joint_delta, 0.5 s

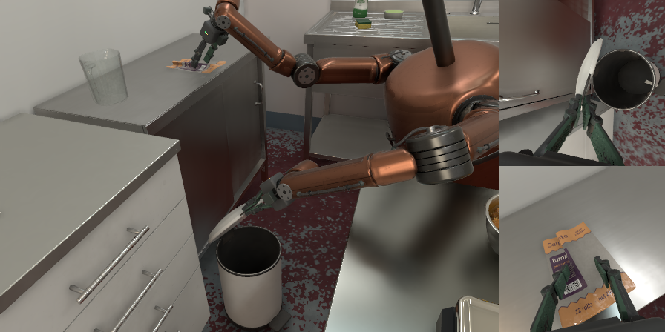R joints 114 21 10 45 -21 -105 -144, 956 -349 925, 46 -41 -79, -68 -74 -1, 60. L joints -62 147 67 87 -81 15 -91, 828 155 574, 58 -40 -71, -47 55 -69, 5. Torso joints 36. Camera 854 1012 1316, -3 -83 -56, -100 8 -6

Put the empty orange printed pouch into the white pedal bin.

R501500499489502501501478 L496495503503500488499495
